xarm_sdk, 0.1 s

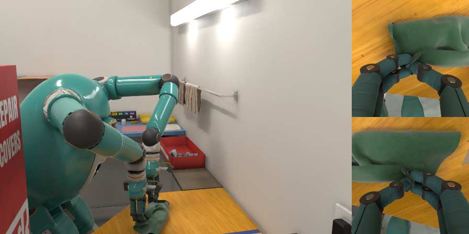R 312 -242 738, 6 14 -99, -14 -98 -14, 0, tips 0 -6 143, 12 8 145, -12 6 145. L 336 -96 738, 1 -14 -99, -15 -98 14, 0, tips 0 7 143, 12 -7 145, -12 -5 144. Base. Camera 450 -1302 1276, -2 98 -18, 100 2 0
right.set_servo_cartesian([311.8, -242.0, 738.4, -171.8, -2.1, -8.6])
right.set_gripper_position(0)
right.move_thumb(0.0, -6.4, 143.4)
right.move_index(11.5, 7.6, 144.8)
right.move_middle(-11.5, 6.3, 144.8)
left.set_servo_cartesian([336.2, -95.7, 737.5, 172.1, -1.9, -8.2])
left.set_gripper_position(0)
left.move_thumb(0.0, 6.8, 143.1)
left.move_index(11.5, -6.6, 144.7)
left.move_middle(-11.5, -5.4, 144.2)
base.move(0.0, 0.0, 0.0)

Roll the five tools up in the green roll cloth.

right.set_servo_cartesian([308.7, -242.0, 732.4, -171.9, -1.8, -8.7])
right.move_thumb(0.0, 7.5, 136.2)
right.move_index(11.5, -2.6, 140.4)
right.move_middle(-11.5, -4.2, 140.1)
left.set_servo_cartesian([333.1, -95.8, 730.5, 172.1, -1.8, -8.2])
left.move_thumb(0.0, -6.2, 136.4)
left.move_index(11.5, 4.3, 139.9)
left.move_middle(-11.5, 3.3, 140.6)
base.move(-0.1, 0.1, 0.0)
